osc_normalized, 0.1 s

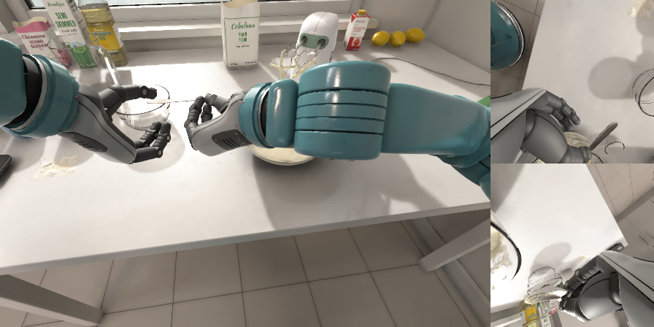R 576 8 168, 97 22 -6, -21 77 -60, 0, tips 15 39 124, 24 51 125, 6 49 124. L 561 84 171, 86 -45 -23, 27 4 96, 35, tips 15 -22 124, 24 -72 125, 7 -72 125. Camera 269 -11 360, 67 -9 -74, -14 -99 0

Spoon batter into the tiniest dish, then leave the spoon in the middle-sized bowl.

[0.000, 0.000, 0.000, 0.000, 0.000, 0.000, 1.00, 0.000, 0.000, 0.000, 0.000, 0.000, 0.000, 0.000, 0.000, 0.000, 0.058, -0.024, -0.009, 0.003, 0.025, 0.013, 0.42, 0.000, 0.000, 0.000, 0.000, 0.009, 0.000, 0.000, 0.009, 0.000]
